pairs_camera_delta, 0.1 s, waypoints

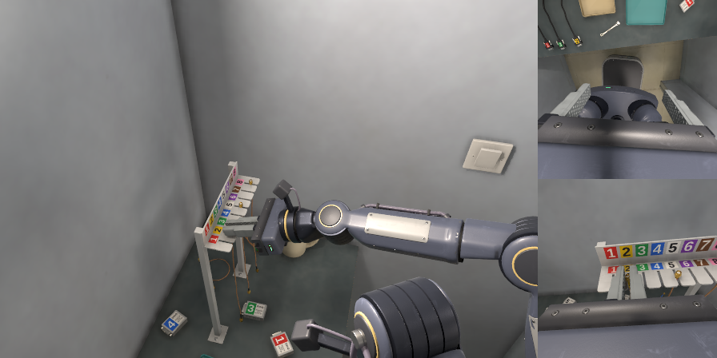R -78 99 892, -90 9 42, 26 -66 70, 7. L 121 289 533, 1 73 68, 45 -61 65, 110. Camera 1859, -1 -73 -68

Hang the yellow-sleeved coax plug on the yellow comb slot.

R: position x=+0 y=+2 z=+0 rotation rx=-0.1 ry=-0.1 rz=-0.3 grip=+15 | L: position x=+0 y=+0 z=+0 rotation rx=+0.1 ry=+0.0 rz=+0.0
